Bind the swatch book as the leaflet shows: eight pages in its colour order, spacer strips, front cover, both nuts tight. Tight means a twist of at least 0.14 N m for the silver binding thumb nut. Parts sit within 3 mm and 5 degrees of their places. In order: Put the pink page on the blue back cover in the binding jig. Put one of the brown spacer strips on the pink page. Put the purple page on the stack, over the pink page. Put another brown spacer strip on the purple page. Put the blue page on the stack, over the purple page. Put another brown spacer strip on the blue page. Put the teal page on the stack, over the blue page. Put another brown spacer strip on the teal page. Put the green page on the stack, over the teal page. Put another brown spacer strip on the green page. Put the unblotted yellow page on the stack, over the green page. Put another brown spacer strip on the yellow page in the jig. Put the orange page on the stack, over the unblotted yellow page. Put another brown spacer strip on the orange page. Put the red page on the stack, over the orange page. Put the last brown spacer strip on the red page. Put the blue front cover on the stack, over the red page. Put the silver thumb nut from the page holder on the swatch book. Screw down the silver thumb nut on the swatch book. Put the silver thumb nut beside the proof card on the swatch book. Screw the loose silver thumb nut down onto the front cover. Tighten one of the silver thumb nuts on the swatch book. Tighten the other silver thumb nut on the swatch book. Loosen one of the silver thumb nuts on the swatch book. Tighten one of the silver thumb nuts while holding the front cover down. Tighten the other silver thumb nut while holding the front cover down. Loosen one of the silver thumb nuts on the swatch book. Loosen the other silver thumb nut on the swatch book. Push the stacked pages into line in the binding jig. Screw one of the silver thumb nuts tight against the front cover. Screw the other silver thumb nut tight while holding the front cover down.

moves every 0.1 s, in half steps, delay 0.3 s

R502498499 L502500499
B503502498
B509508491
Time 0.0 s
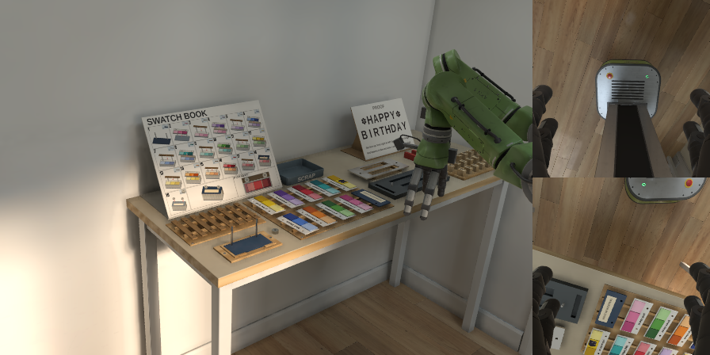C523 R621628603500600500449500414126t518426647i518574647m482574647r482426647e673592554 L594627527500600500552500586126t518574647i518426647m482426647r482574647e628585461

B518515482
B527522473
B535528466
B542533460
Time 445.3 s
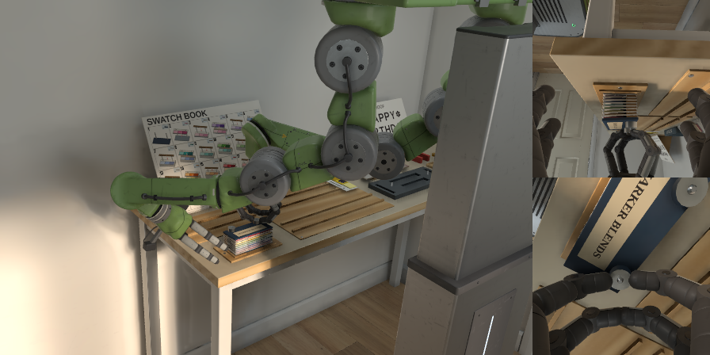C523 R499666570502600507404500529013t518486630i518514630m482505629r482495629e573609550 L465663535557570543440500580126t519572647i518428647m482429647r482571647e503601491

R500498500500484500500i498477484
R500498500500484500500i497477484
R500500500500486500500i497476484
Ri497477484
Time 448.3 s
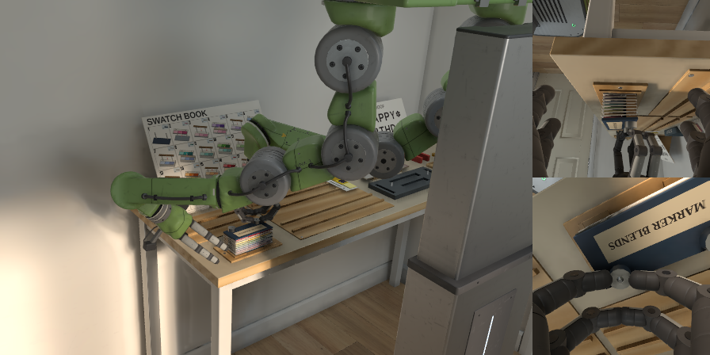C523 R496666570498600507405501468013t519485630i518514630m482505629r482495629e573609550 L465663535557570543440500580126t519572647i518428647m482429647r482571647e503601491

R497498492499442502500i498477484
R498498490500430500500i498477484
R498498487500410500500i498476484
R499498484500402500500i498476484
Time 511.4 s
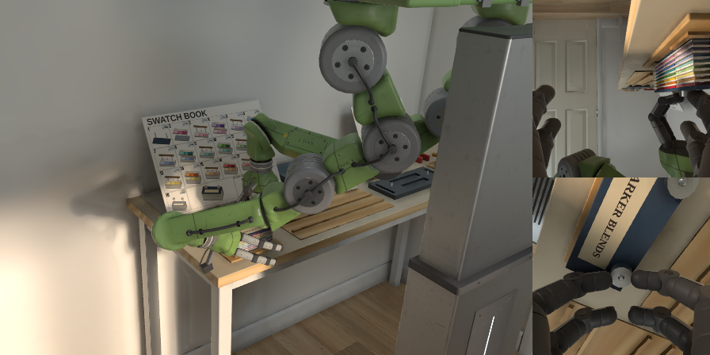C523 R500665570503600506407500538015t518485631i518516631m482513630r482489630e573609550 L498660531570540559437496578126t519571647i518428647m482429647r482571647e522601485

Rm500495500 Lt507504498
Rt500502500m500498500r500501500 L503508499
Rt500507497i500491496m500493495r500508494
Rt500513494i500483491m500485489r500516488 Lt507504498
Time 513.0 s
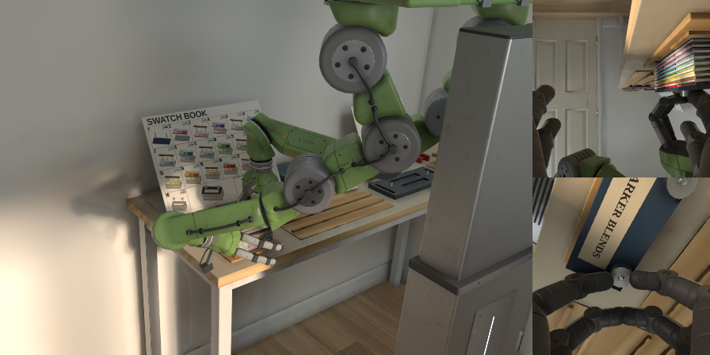C523 R500665570502600506407500538013t518486630i518515630m482506629r482496630e573609550 L498660531570540559437496578126t519572647i518428647m482429647r482571647e522601485

hold
R497504501502494501500 L500510500
R496504503502484501500
R496504503501478498500
R496504503501476498500
R496504503500476500500
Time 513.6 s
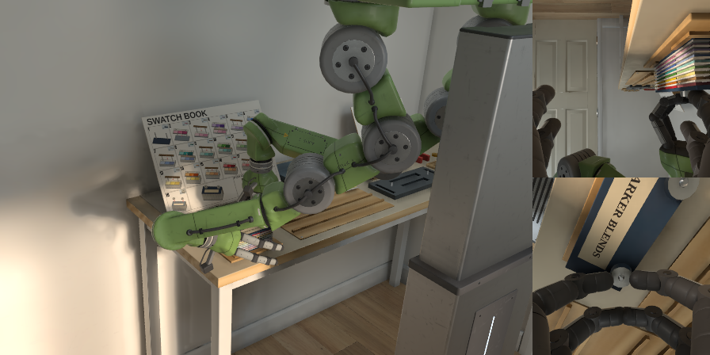C523 R500665570502600506406499535013t518486630i518515630m482506629r482496630e573609550 L498660531570540559437496578126t519572646i518428647m482429647r482571647e522601485

R496504503500476500500
R497504501500482500500
hold
hold
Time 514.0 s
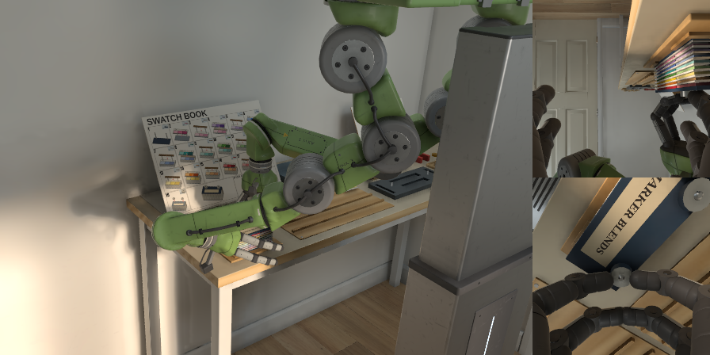C523 R499665570501600507402500518013t518486630i518515630m482506629r482496630e573609550 L498660531571540559438496578126t518572646i518428647m482429647r482571647e522601485

R500504500501506498500
R502504501501512498500 Lt506504499
R502504501500516500500
R502504501500518500500
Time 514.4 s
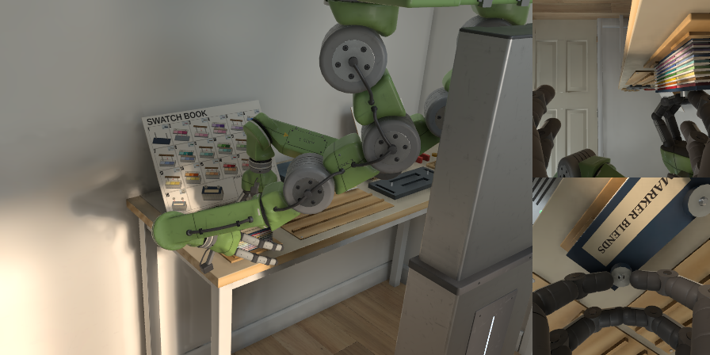C523 R499665570500600507401499514013t518486630i518515631m482506629r482496630e573609550 L498660531571540559438496578126t518571646i518428647m482429647r482571647e522601485

R502504501500518500500 L503510499
R502504501500518500500
R502504501
hold
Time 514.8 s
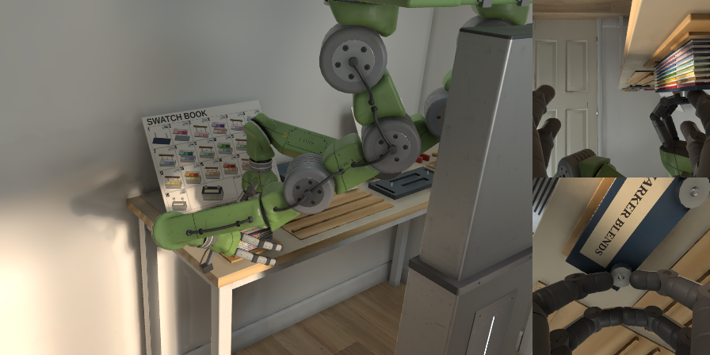C523 R499665570501600507404500527013t518486630i518515630m482506629r482496630e573609550 L498660531570540559437496578126t518571647i518428647m482429647r482571647e522601485

hold
hold
hold
R499504502500488500500
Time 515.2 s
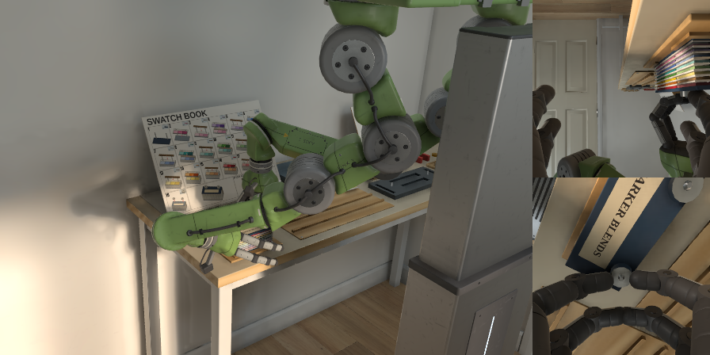C523 R500665570502600507405499532013t518486630i518515630m482506629r482496630e573609550 L498660531570540559437496578126t518572647i518428647m482429647r482571647e522601485

R496504503500474500500
R495504502501466498500
R495504502501462498500
R493504501500460500500 Lt506503498
R495504502498462499500
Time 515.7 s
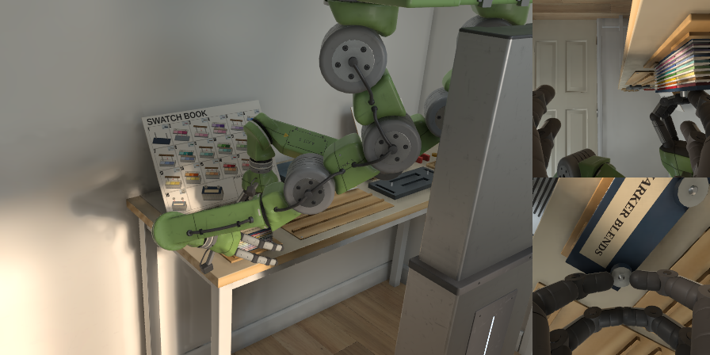C523 R499665570501600507403499524013t518486630i518515630m482506629r482496630e573609550 L498660531570540559437496578126t518572647i518428647m482429647r482571647e522601485

R497506501500476500500
hold
R500506500
hold
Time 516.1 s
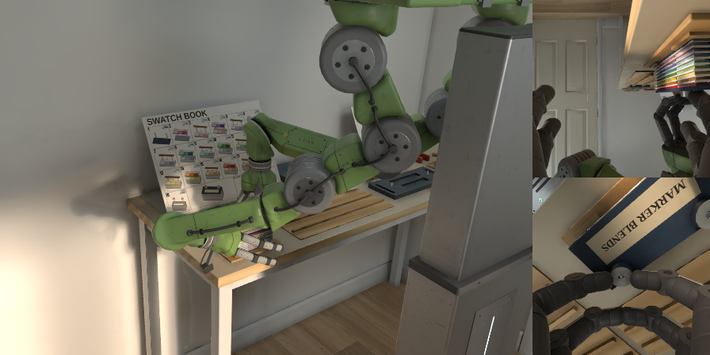C523 R498665570499600507400500497013t518486630i518516631m482506629r482496630e573609550 L498660531570540559437496578126t518572646i518428647m482429647r482571647e522601485

hold
R502506501501510498500 Lt506502499
R504506500501524498500
R504506500500532500500i499476483
R504506500500536500500
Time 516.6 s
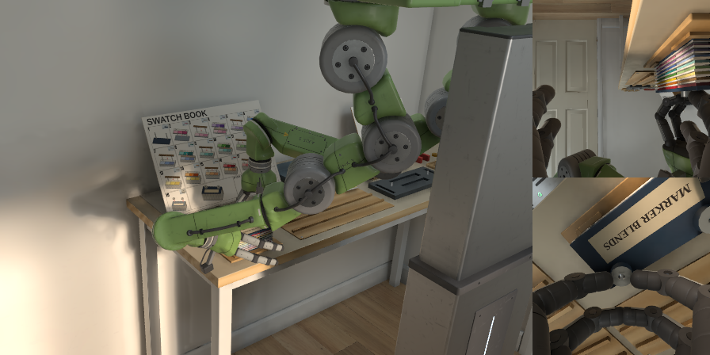C523 R498665570499600507400499494014t518486630i518516631m482506629r482496630e573609550 L498660531570540559437496578126t518572646i518428647m482429647r482571647e522601485

R507506499498538499500
R505506498498536499500
R503506499501524498500
Lt506501500
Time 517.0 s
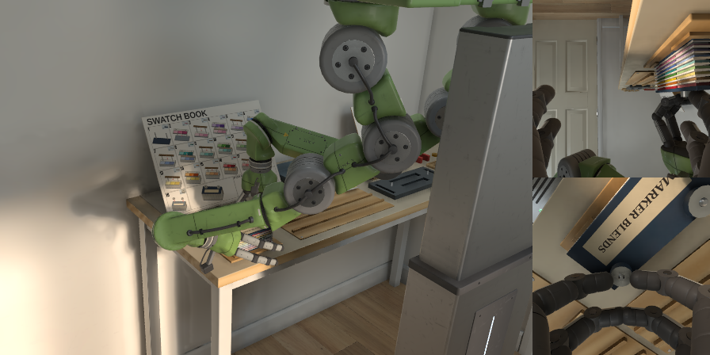C523 R499665570500600507401499516013t518486630i518515631m482506629r482496630e573609550 L498660531570540559437496578126t518572646i518428647m482429647r482571647e522601485

hold
hold
R499500502500500500500
hold
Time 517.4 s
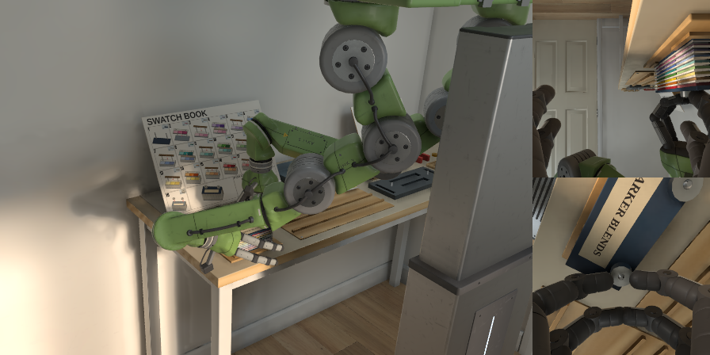C523 R500665570502600507405500532013t518486630i518515630m482506629r482496630e573609550 L498660531570540559437496578126t518572646i518428647m482429647r482571647e522601485

hold
Ri499477484
R500500500500500500500
hold
Rm500480485
Rr500520484
Rt501511494i500483490m500486491r500514490
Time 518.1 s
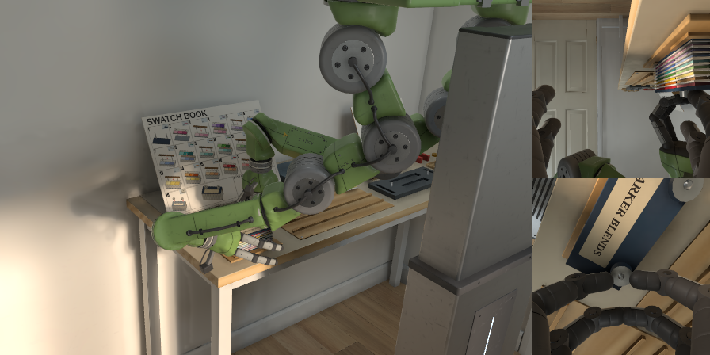C523 R500665570502600506405500532013t518486630i518515630m482506629r482496630e573609550 L498660531570540559437496578126t518571647i518428647m482429647r482571647e522601485

Rt500503499i500494498m500497498r500503498
Rt500499500i500501500m500503500r500497500 Lt506502499
Rt500498500m500505500r500496500
Rt500497500i500503500m500505500r500495500
Rt500497500i500503500
Rt500494500i500507500m500508500r500492500 Lt506502498
Rm500509501r500488501
Rt500498500i500503500
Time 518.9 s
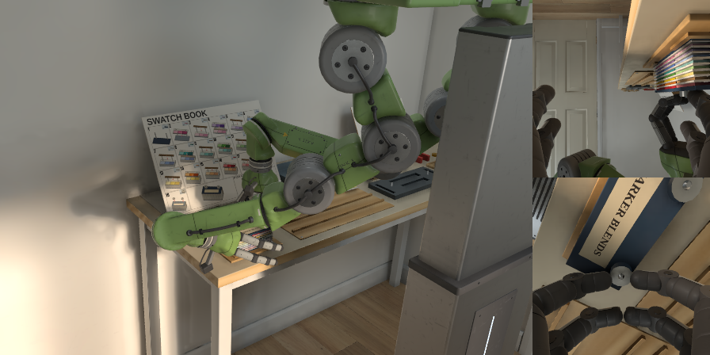C523 R499665570502600506405500532015t518484631i518516630m482510629r482492630e573609550 L498660531570540559437496578126t518571647i518428647m482429647r482571647e522601485

Ri500499500
hold
hold
Lt505501500
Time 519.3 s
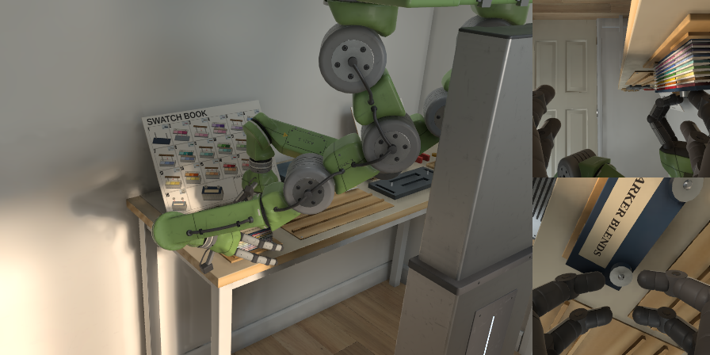C523 R500665570502600506405500532027t518479631i518522631m482519630r482482631e573609550 L498660531570540559437496578126t518572646i518428647m482429647r482571647e522601485

Rm500499500r500501500
hold
Lt506501500
R500504500
R500506500500502500500t500503500i500497500m500497500r500504500
Rt500505500i500495500m500495500r500505500
Rr500505500
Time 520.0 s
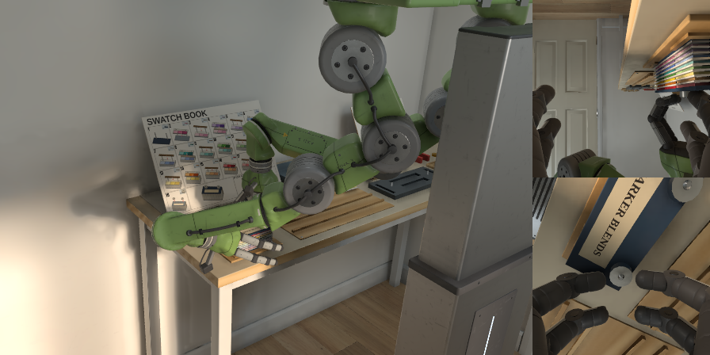C523 R499665570502600506405500532024t518480631i518520630m482520630r482480631e573609550 L498660531570540559437496578126t518572646i518428647m482429647r482571647e522601485

Rt500504500i500495500m500495500r500505500
Rt500498500i500499500m500495500r500505500
Rm500495500r500505500
Ri500500499m500495500r500506499
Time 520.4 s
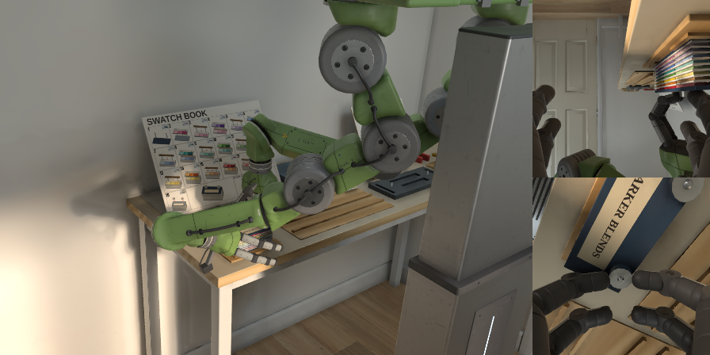C523 R499666570502600506406500533017t518484631i518517631m482516630r482484631e573609550 L498660531570540559437496578126t518571647i518428647m482429647r482571647e522601485

Rm500495500r500506500
Rm500495500r500505500
Rm500495500r500504500
Rt500508497i500491496m500492495r500508495
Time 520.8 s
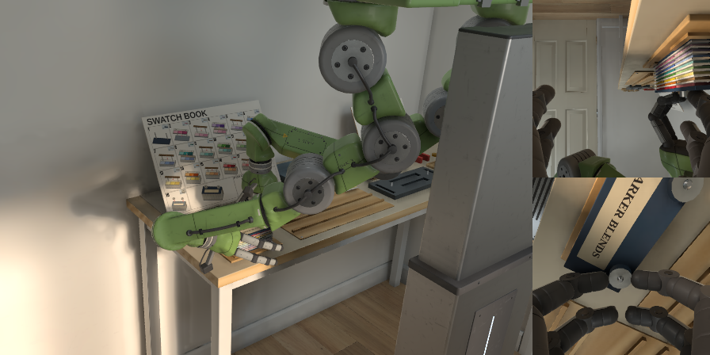C523 R499666570502600506406500533018t518482631i518516631m482510630r482490631e573609550 L498660531570540559437496578126t518571647i518428647m482429647r482571647e522601485

Rt500513493i500483490m500485488r500515488
Rt500516491i500478486m500480484r500520483
hold
Rt501515491i500477486m500480486r500520485
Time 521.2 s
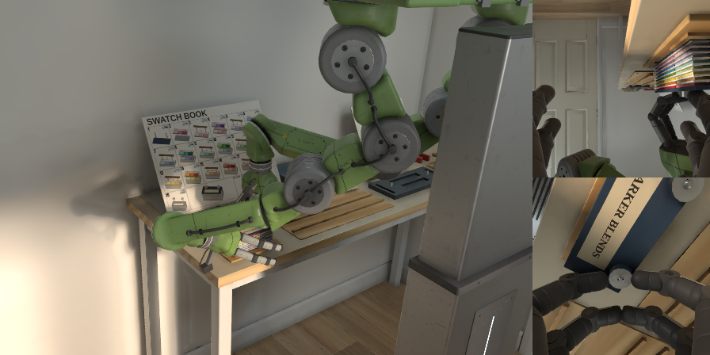C523 R499666570502600506406500533016t518483630i518516630m482506631r482494631e573609550 L498660531570540559437496578126t518571647i518428647m482429647r482571647e522601485

hold
R499500502
hold
Lt506501499
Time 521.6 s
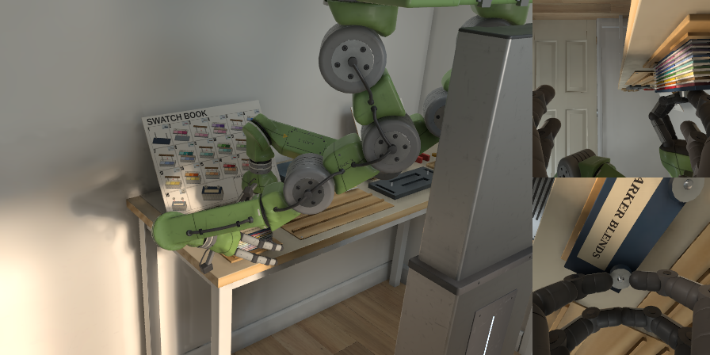C523 R499666570502600506406500533013t518486630i518515630m482505629r482495629e573609550 L498660531570540559437496578126t518571647i518428647m482429647r482571647e522601485

R500500500500498500500
R497500501500490500500
R496500503500480500500
R495500502500470500500
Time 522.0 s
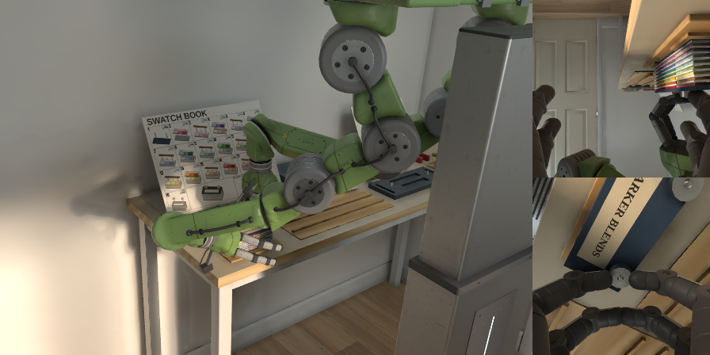C523 R499666570502600506405500532013t519486630i518514630m482505629r482495629e573609550 L498660531570540559437496578126t518572647i518428647m482429647r482571647e522601485

R495500502500466500500
R495500502500464500500
R495502502500464500500
R496502500500468500500
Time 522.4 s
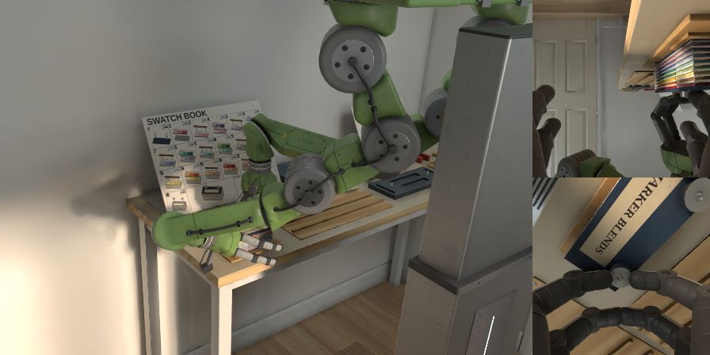C523 R499666570501600507401500516013t519486630i518515630m482505629r482495629e573609550 L498660531570540559437496578126t518572646i518428647m482429647r482571647e522601485

R496502498500474500500
R498502499500484500500i501476484
hold
hold
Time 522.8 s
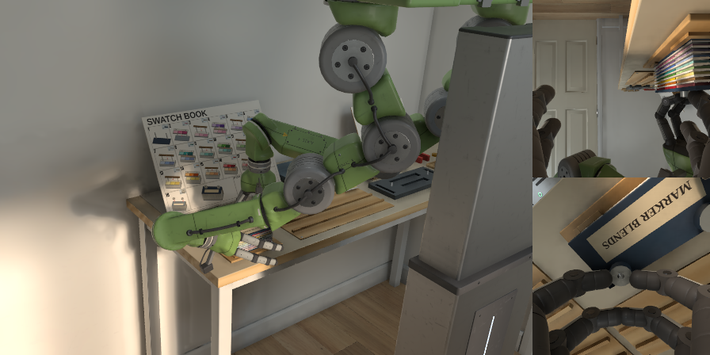C523 R497666571499600507400499492014t520485630i518515631m482505629r482495629e573609550 L498660531570540559437496578126t518572646i518428647m482429647r482571647e522601485

R502504496500506500500i501476483 Lt506501500
R502504496500512500500
R504504497499516497500i501476483
R504502497499520497500i501476483
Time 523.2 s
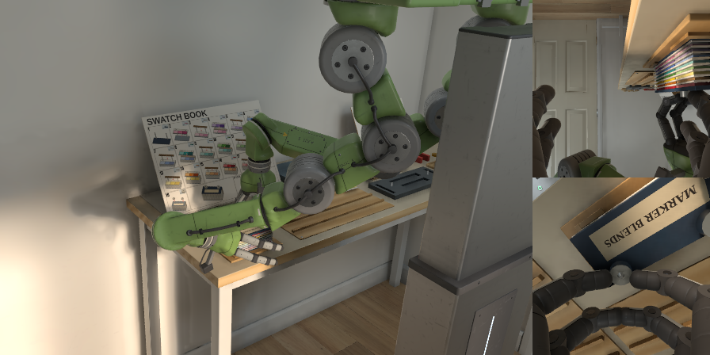C523 R497666571498600507401499488014t520485630i518515631m482505629r482495629e573609550 L498660531570540559437496578126t518571646i518428647m482429647r482571647e522601485

R504502497500522500500i502476483
R503502499500522500500t499515491i502476483
R503502499500518500500i502476483
R503502499500516500500i502476483
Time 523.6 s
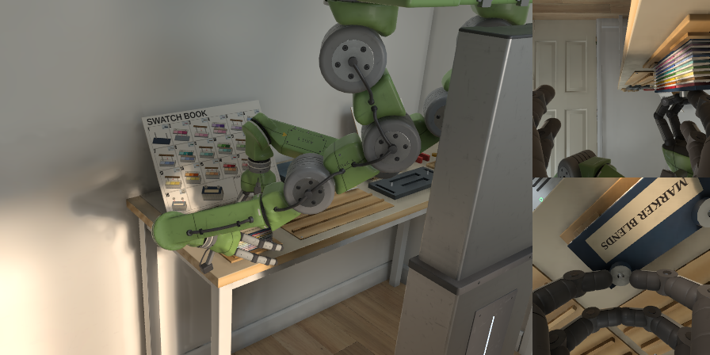C523 R498666571500600507400500501013t519485630i518515631m482505629r482495629e573609550 L498660531570540559437496578126t518571647i518428647m482429647r482571647e522601485

Ri502476483
Ri502476483
Ri502476483
Ri502476483
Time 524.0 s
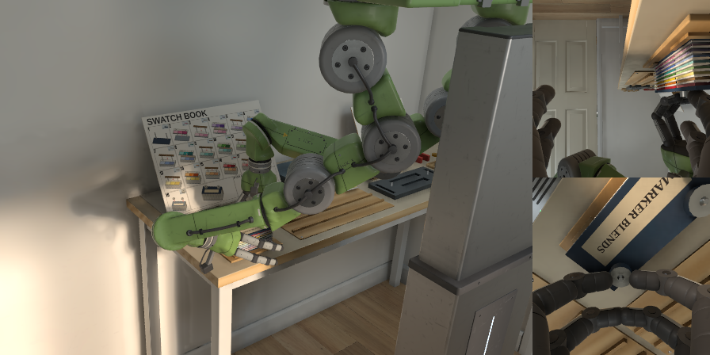C523 R498666570501600506401500513013t518486630i518515631m482505629r482495629e573609550 L498660531570540559437496578126t518572647i518428647m482429647r482571647e522601485

Rt500511494i502481488m500485490r500516490
Rt500504498i501493497m500494497r500506497
Rt500499500i500501500m500500501r500500501
Rm500501500r500499500 Lt506501499
Rt500498500i500502500m500502499r500498499
Rt500497500i500502500m500502499r500498499
Rt500494500i500506500m500507500r500493500
Rt500494500i500507500m500511501r500489501
Rt500498500i500504500m500510501r500490501
Rt500501500i500500499m500507501 Lt507501499
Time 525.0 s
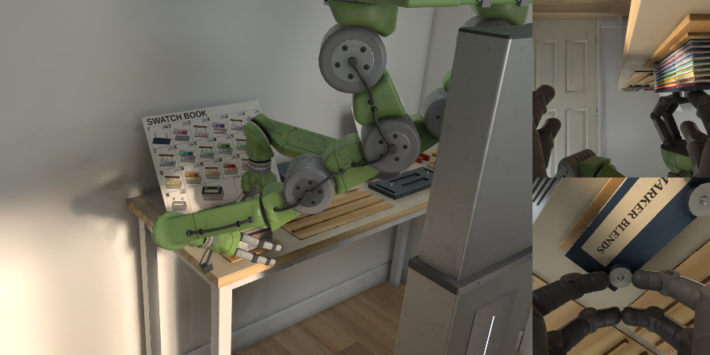C523 R498666570501600506401500514019t518482630i518517631m482508629r482492630e573609550 L498660531570540559437496578126t518571647i518428647m482429647r482571647e522601485

Ri500498499r500497500
hold
Rm500501500r500499500
Ri500499500
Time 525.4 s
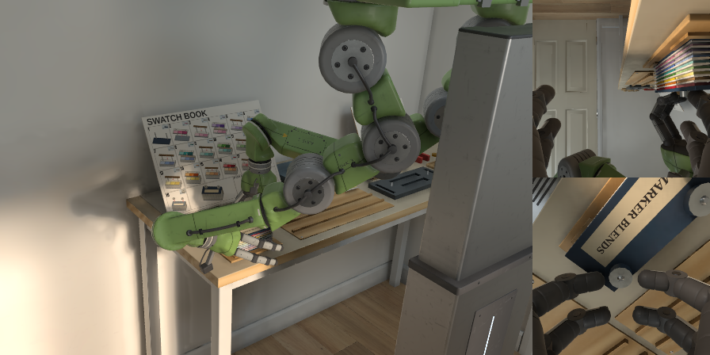C523 R498666570501600506401500514026t518480631i518521631m482519630r482481631e573609550 L498660531570540559437496578126t519572646i518428647m482429647r482571647e522601485

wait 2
R499496502500494500500 Lt506501500
R497492501500488500500
R494488499500480500500
R489486494500476500500
R474490482500484500500
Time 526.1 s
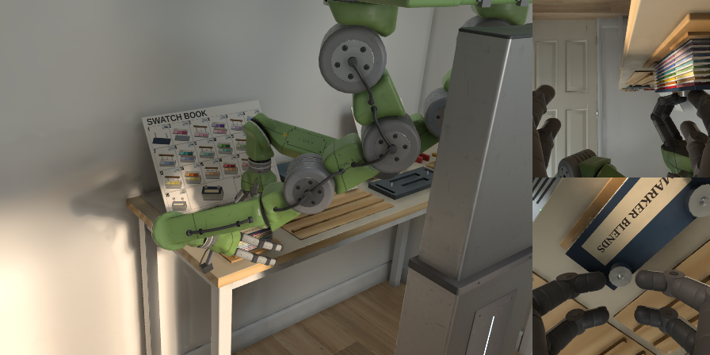C523 R498665571500600507401500511024t518480631i518520630m482520630r482481631e573609550 L498660531570540559437496578126t519571647i518428647m482429647r482571647e522601485

R459496470500496500500
R452500463500500500500 Lt506501499
R452500463500498500500
R455502465500494500500
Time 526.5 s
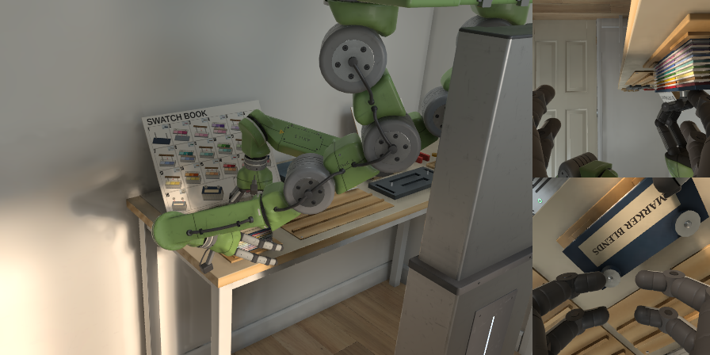C523 R494663568500600507400500498024t518480631i518520630m482520630r482480631e570607550 L498660531570540559437496578126t519572647i518428647m482429647r482571647e522601485

R459504470499490502500
R475508483499488502500
R490510493499486502500 L503508499
R500508500
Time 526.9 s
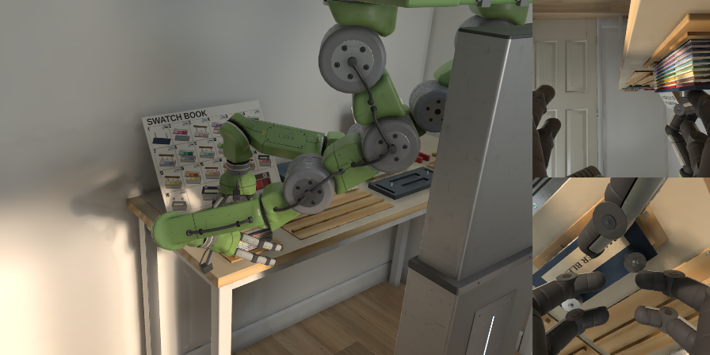C523 R484663560500600507400501495024t518480631i518520630m482520630r482480631e561601547 L498660531570540559437496578126t519571647i518428647m482429647r482571647e522601485

R501502503
hold
hold
Lt506502499
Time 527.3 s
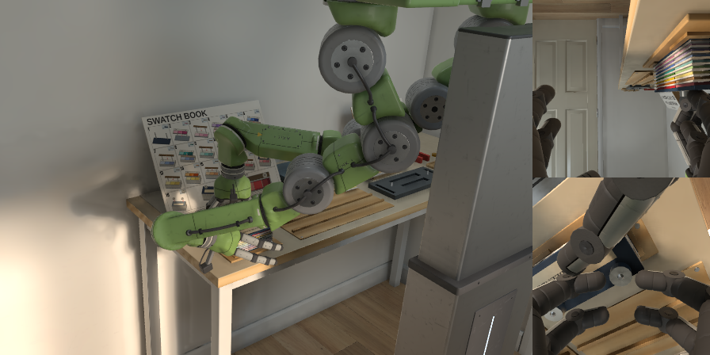C523 R481665558499600507401500488024t518480631i518520630m482520630r482480631e558599547 L497660531570540559437496578126t519571647i518428647m482429647r482571647e522601485

hold
hold
R502498501
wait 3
R500502500 Lt505503499
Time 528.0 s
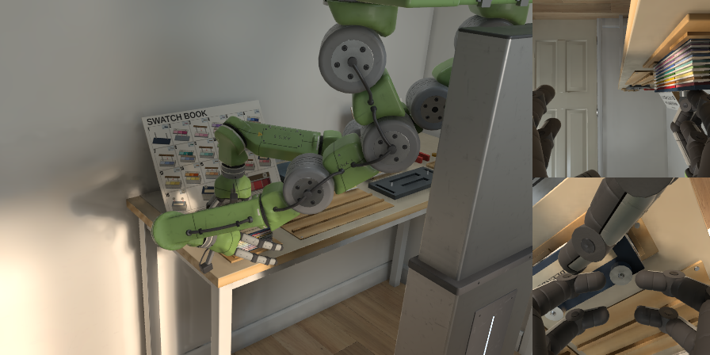C523 R481665558499600506401500488024t518480631i518520630m482520630r482480631e559600547 L497660531570540559437496578126t519571647i518428647m482429647r482571647e522601485

R500504500
R500504500
R500504500
hold
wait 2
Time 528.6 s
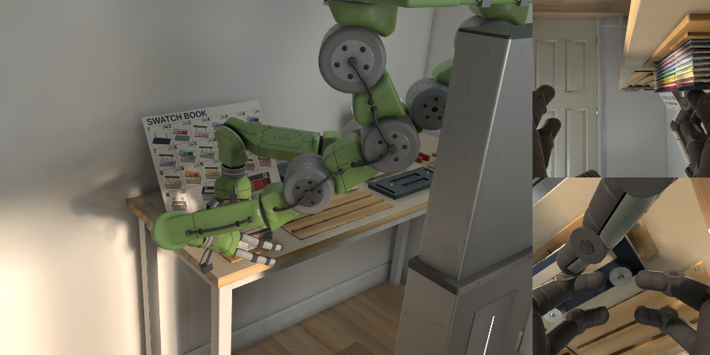C523 R481665558499600506401500488024t518480631i518520630m482520630r482480631e558600547 L497660531570540559437496578126t518571647i518428647m482429647r482571647e522601485

Rt500505500i500495500m500495500r500505500
hold
Rt500505500i500495500m500495500r500505500
Rt500498500i500498500m500495500r500505500
Ri500501500m500495500r500505500
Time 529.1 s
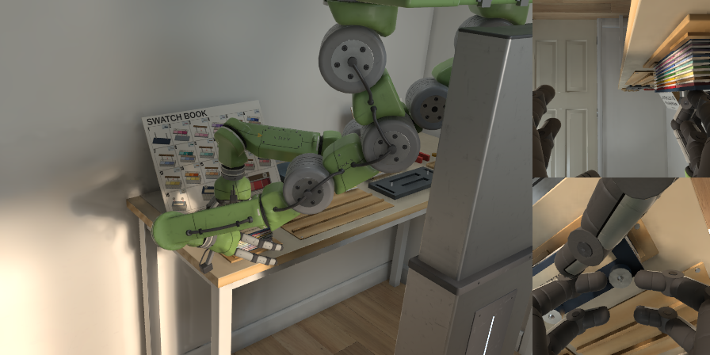C523 R481666558499600506401500488020t518482631i518518630m482518631r482482631e558600547 L497660531570540559437496578126t518571647i518428647m482429647r482571647e522601485

Rm500495500r500505500
Rm500495500r500505500 Lt506503499
Rm500495500r500505500
Rm500495500r500505500
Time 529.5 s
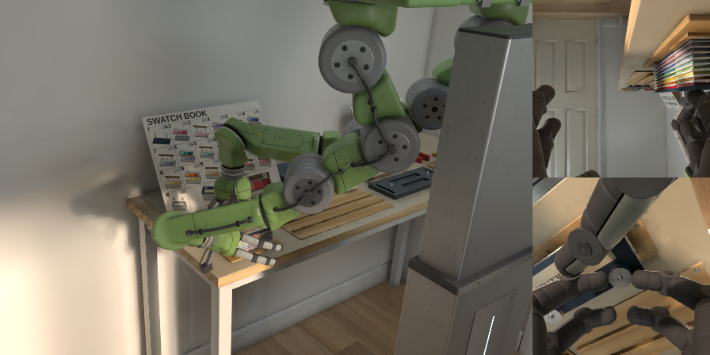C523 R481666558499600506401500488019t518482631i518517631m482512631r482488631e558600547 L497660531570540559437496578126t518571647i518428647m482429647r482571647e522601485

Rt500504499i500496498m500497498r500503498
Rt500511495i500486493m500489492r500511492
Rt500516492i500479488m500481486r500519486
Rt500515491i500478486m500480485r500520485
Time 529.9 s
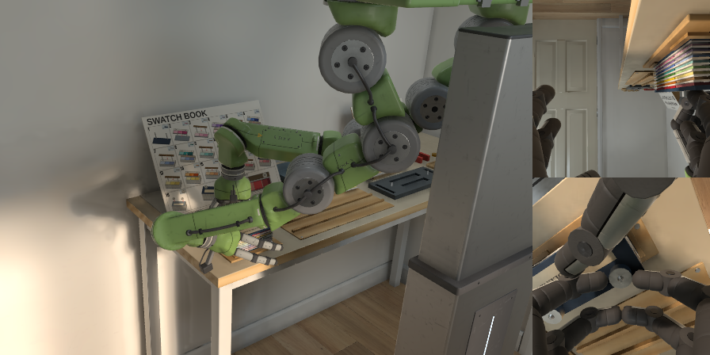C523 R481666558499600506401500488020t518481631i518517631m482507631r482493631e558600547 L497660531570540559437496578126t518571647i518428647m482429647r482571647e522601485

Rt500516491i500477486m500479485r500521485
Rm500480486 Lt506503498
hold
hold
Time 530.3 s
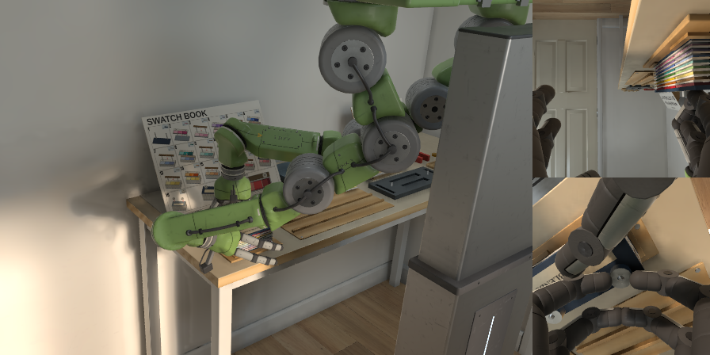C523 R481666558499600506401500488014t518485630i518515630m482505629r482495629e558600547 L497660531570540559437496578126t518571647i518428647m482429647r482571647e522601485

hold
R497502501500486500500
R496502500500472500500
R496502500502464501500 L503508499
R494502499502458501500
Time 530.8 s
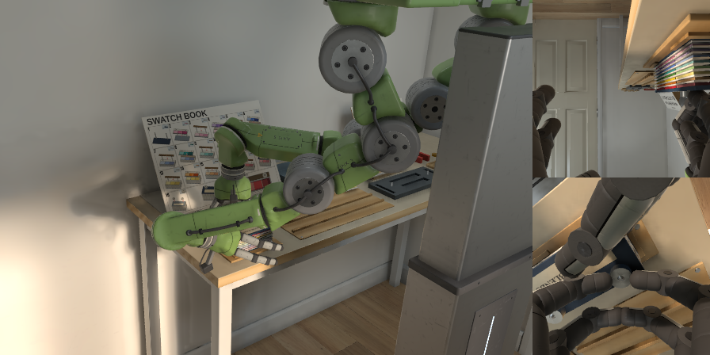C523 R481666558499600506401500487014t517485630i518515630m482505629r482495629e558600547 L498660531570540559437496578126t518572646i518428647m482429647r482571647e522601485

R494502499500456500500
R495502497500456500500
R496502498500460500500 Lt506503500
R496502498500468500500
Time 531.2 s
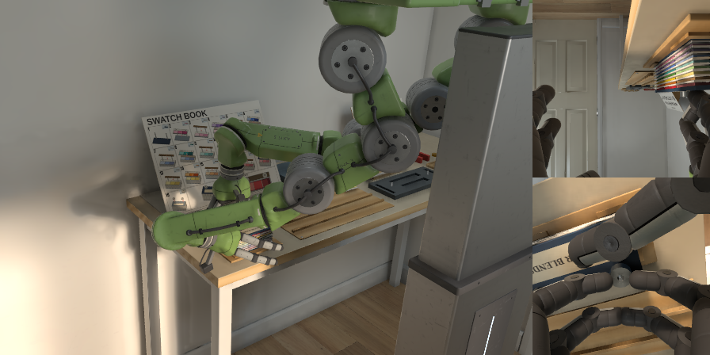C523 R480666558497600506408500460013t517486630i518515630m482505629r482495629e558599546 L498660531570540559437496578126t518572646i518428647m482429647r482571647e522601485

R498502499500482500500
hold
Lt506503498
hold
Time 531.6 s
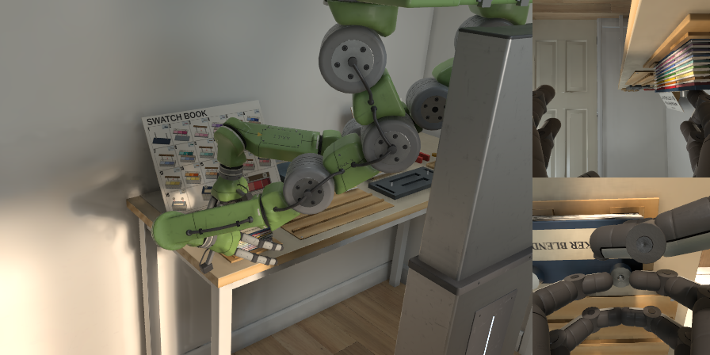C523 R479666557495600505422500438013t517486630i518515630m482505629r482495629e558599547 L498660531570540559437496578126t518571647i518428647m482429647r482571647e522601485

hold
R502502501500504500500
R504502502500510500500
R504502502500516500500
R504502502500520500500
R504502502500522500500
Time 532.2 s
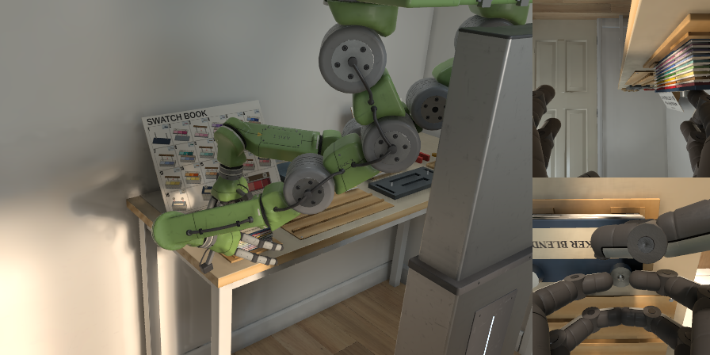C523 R479665557495600505421499438013t517486630i518515630m482505629r482495629e558599547 L498660531570540559437496578126t518572647i518428647m482429647r482571647e522601485

R504502502500522500500
R504502502500518500500
R504502502500516500500 Lt505502498
hold
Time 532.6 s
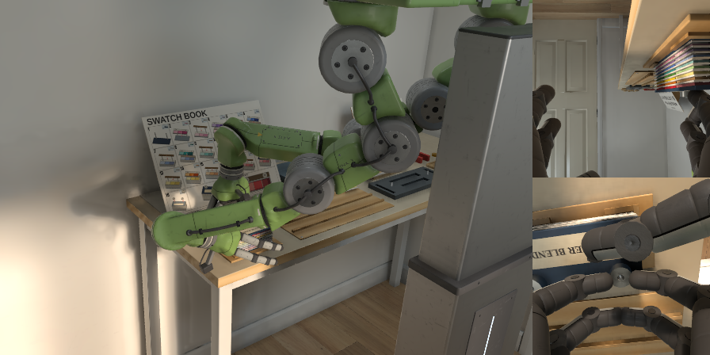C523 R479665557496600506414499450013t517486630i518515630m482505629r482495629e558599547 L498660531570540559437496578126t518572647i518428647m482429647r482571647e522601485

Ri499477485
hold
Ri499477485
Rt501511493i499482489m500484490r500516489
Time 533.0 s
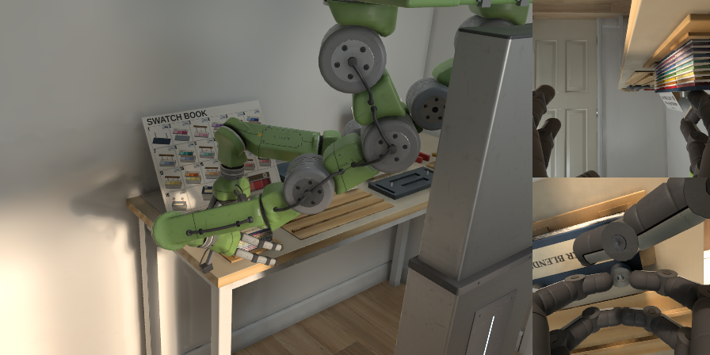C523 R480665558497600506409499459013t517486630i518515630m482505629r482495629e558599546 L498660531570540559437496578126t518572646i518428647m482429647r482571647e522601485

Rt501504498i500493497m500494497r500506497 Lt506502500
Rt500499500i500500501m500500501r500500501
Ri500501500m500501500r500499500
Rt500498500i500502500m500502499r500499499
Rt500497500i500503500m500502499r500498499
Rt500494500i500506500m500507500r500493500
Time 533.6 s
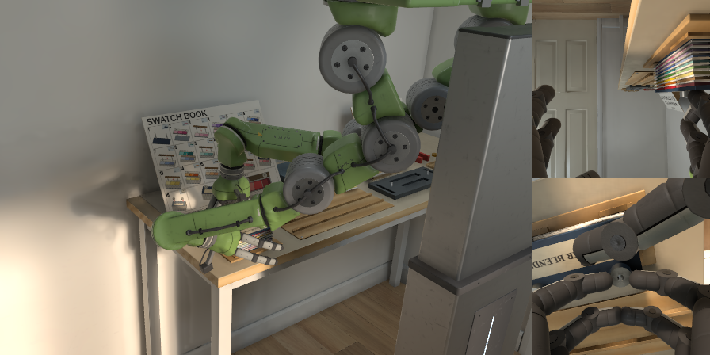C523 R480665558497600506409499459014t518485630i518515631m482506630r482494631e558599546 L498660531570540559437496578126t518572646i518428647m482429647r482571647e522601485

Rt500493500i500508500m500511501r500488501
Rt501497500i500505500m500510501
Rt501501500i500501500
Ri500497500m500504500
